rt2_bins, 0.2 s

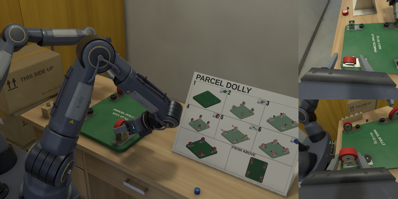R 374 -210 833, -8 85 -52, 98 -1 -17, 54. L 644 23 865, 11 -72 -69, -98 2 -17, 66. Base. Camera -411 -912 1550, 70 52 -50, 59 -81 -2

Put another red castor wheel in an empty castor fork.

0 128 128 119 128 128 128 153 128 128 128 128 128 128 101 128 128 128
